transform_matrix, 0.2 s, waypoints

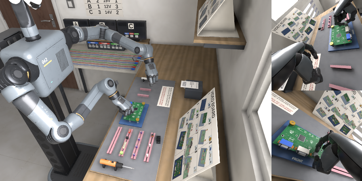R 436 66 851, -6 2 -100, 97 -23 -7, 2, tips 17 32 108, 25 57 109, 6 45 64, -13 42 57. L 537 311 913, 0 0 -100, -55 83 0, 16, tips 17 -23 108, 26 -69 109, 6 -44 75, -13 -40 66. Base. Camera 752 -691 1653, -24 75 -61, 96 26 -6
right matrix: 0.231 0.971 -0.063 0.436 0.973 -0.230 0.017 0.066 0.002 -0.066 -0.998 0.851; gripper: 0.002; thumb: 0.017 0.032 0.108; index: 0.025 0.057 0.109; middle: 0.006 0.045 0.064; ring: -0.013 0.042 0.057
left matrix: -0.832 -0.555 -0.002 0.537 -0.555 0.832 -0.005 0.311 0.004 -0.003 -1.000 0.913; gripper: 0.016; thumb: 0.017 -0.023 0.108; index: 0.026 -0.069 0.109; middle: 0.006 -0.044 0.075; ring: -0.013 -0.040 0.066
base: 0.000 0.000 0.000

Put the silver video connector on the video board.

right matrix: 0.247 0.958 -0.144 0.436 0.969 -0.244 0.038 0.066 0.001 -0.149 -0.989 0.850; gripper: 0.000; thumb: 0.018 0.040 0.105; index: 0.024 0.050 0.105; middle: 0.006 0.045 0.063
left matrix: -0.832 -0.555 -0.002 0.537 -0.555 0.832 -0.005 0.312 0.004 -0.003 -1.000 0.913; thumb: 0.017 -0.024 0.107; middle: 0.006 -0.044 0.074
